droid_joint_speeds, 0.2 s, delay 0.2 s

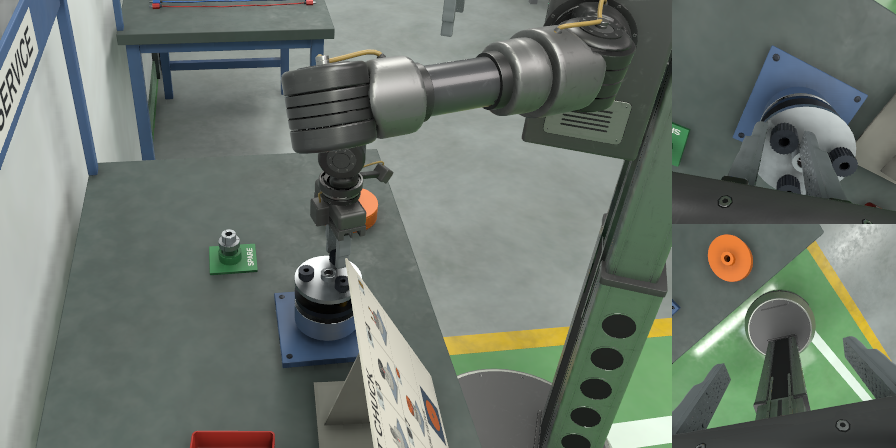R joints 115 14 -71 143 -84 34 -135, 300 -101 410, 0 0 -100, 0 -100 0, 110. L joints 97 47 -124 128 -64 -13 -155, 388 312 142, 1 0 -100, -62 78 0, 33. Torso joints 892. Base. Camera 130 1256 957, 21 -76 -61, -96 -29 3

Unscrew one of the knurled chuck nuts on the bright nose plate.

[-0.03, -0.01, -0.02, 0.02, 0.00, -0.04, 0.02, 0.00, -0.02, -0.01, -0.02, -0.02, 0.01, -0.02, 2.02, 0.85, 0.014, 0.000, 0.000, 0.00]
